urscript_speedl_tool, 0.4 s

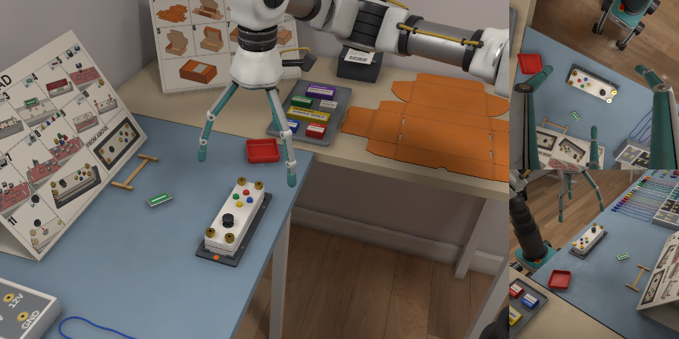R 6 492 670, 0 100 0, -40 0 -92, 175, tips 0 -96 200, 83 48 200, -83 48 200. Base. Camera 1470, 0 62 78, 100 -1 0

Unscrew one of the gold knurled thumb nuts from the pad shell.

speedl(in_tool([0.000, 0.001, 0.000, 0.00, 0.00, 0.00]), a=5)
rq_move(0)
set_thumb([0.000, 0.000, 0.000])
set_index([0.000, 0.000, 0.000])
set_middle([0.000, 0.000, 0.000])
set_base([0.142, 0.063, 0.000])
